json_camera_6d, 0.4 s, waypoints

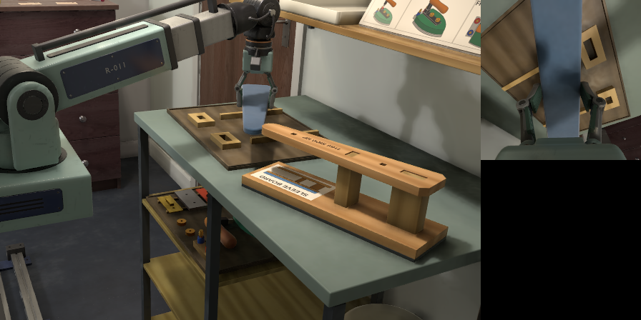R 38 -143 1429, -5 93 37, -100 -6 3, 66. Base. Camera 506, 5 -93 -38
{"arm": {"position": [0.038, -0.143, 1.429], "rotation": [-0.047, 0.373, -0.927, -0.998, -0.060, 0.027], "gripper": 0.066}, "base": [0.000, 0.000, 0.000]}

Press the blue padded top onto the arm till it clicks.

{"arm": {"position": [0.072, -0.140, 1.339], "rotation": [-0.537, 0.279, -0.796, -0.842, -0.232, 0.487], "gripper": 0.056}, "base": [0.000, 0.000, 0.000]}
